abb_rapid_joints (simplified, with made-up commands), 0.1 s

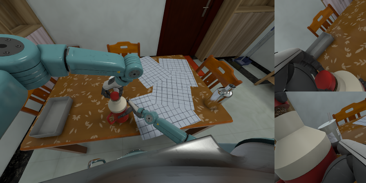R joints 5 15 -37 91 -121 12 -150, 421 35 122, 9 94 -33, 100 -10 1, 96, tips 17 -10 123, 22 110 121, 5 109 125. L joints 101 -2 -108 88 -93 108 -16, 424 36 279, 0 0 -100, -24 -97 0, 40, tips 15 -20 124, 22 -75 125, 4 -75 125. Torso joints 389. Base. Head -13 52. Camera 116 -17 678, 60 -14 -79, -22 -97 0
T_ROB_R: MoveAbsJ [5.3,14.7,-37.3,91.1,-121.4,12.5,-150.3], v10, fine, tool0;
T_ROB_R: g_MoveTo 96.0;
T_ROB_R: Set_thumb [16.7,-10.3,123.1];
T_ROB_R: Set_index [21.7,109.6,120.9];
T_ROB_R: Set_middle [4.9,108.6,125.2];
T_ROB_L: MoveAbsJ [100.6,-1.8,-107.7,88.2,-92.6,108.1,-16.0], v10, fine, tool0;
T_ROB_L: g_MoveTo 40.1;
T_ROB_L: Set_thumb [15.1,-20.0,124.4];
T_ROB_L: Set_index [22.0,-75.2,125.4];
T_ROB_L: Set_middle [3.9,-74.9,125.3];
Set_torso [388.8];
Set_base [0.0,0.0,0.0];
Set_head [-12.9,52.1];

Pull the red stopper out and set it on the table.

T_ROB_R: MoveAbsJ [5.2,14.6,-37.1,91.1,-121.5,12.7,-150.1], v10, fine, tool0;
T_ROB_R: g_MoveTo 89.4;
T_ROB_R: Set_thumb [13.7,22.9,124.0];
T_ROB_R: Set_index [20.9,76.7,126.3];
T_ROB_R: Set_middle [4.2,80.5,126.1];
T_ROB_L: MoveAbsJ [101.1,-1.7,-107.2,88.1,-92.0,108.7,-16.5], v50, fine, tool0;
T_ROB_L: g_MoveTo 25.1;
T_ROB_L: Set_thumb [20.1,-64.1,106.3];
T_ROB_L: Set_index [20.2,-43.4,114.4];
T_ROB_L: Set_middle [4.6,-57.3,119.4];
Set_base [0.0,0.1,0.0];
